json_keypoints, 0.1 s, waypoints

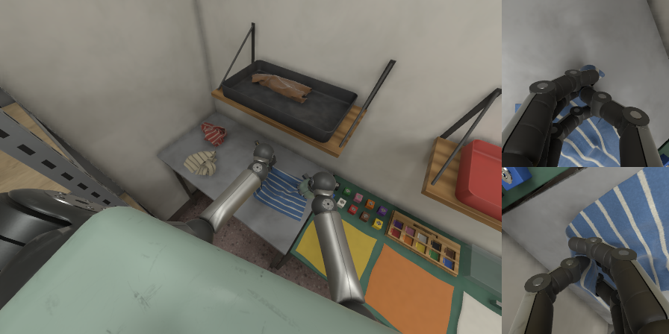R 582 -47 88, 40 11 -91, -77 58 -27, 0, tips 0 -4 144, 23 -9 142, 0 11 150, -23 -7 143. L 636 161 91, 44 5 -90, 60 -76 25, 0, tips 0 4 141, 23 5 142, 0 -10 150, -23 10 142. Base. Head 23 54. Camera 122 28 814, 53 22 -82, 39 -92 0
{"right": {"points": [533.9, -59.8, 197.1, 589.4, -52.9, 90.5, 574.0, -41.4, 85.1], "thumb": [0.0, -3.6, 143.8], "index": [23.0, -8.7, 141.6], "middle": [0.0, 11.5, 150.1], "ring": [-23.0, -6.5, 142.8]}, "left": {"points": [583.1, 155.7, 198.0, 642.1, 153.6, 93.1, 630.2, 168.8, 88.0], "thumb": [0.0, 3.6, 141.4], "index": [23.0, 5.1, 141.9], "middle": [0.0, -10.3, 149.7], "ring": [-23.0, 10.1, 141.7]}, "base": [0.0, 0.0, 0.000], "head": [0.397, 0.950]}

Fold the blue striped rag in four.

{"right": {"points": [555.8, -64.3, 182.8, 611.6, -57.6, 76.4, 596.2, -46.0, 70.9], "thumb": [0.0, 14.0, 133.0], "index": [23.0, -9.6, 141.1], "middle": [0.0, -9.5, 141.3], "ring": [-23.0, -8.7, 141.4]}, "left": {"points": [605.0, 151.0, 183.8, 665.0, 148.9, 79.4, 652.4, 164.8, 73.9], "thumb": [0.0, -7.7, 134.5], "index": [23.0, 5.0, 141.7], "middle": [0.0, 8.4, 141.6], "ring": [-23.0, 9.3, 141.3]}, "head": [0.395, 0.948]}
